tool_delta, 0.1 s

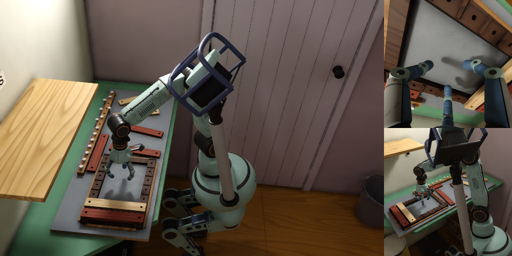R -222 1187 1063, 0 100 -5, -11 -6 -99, 66, tips 0 -41 147, 36 20 147, -36 20 147. Base. Camera 1262, 4 65 76, 100 -6 0

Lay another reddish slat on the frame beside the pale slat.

R498451500502500502499t500500500i500500500m500500500 B500500500
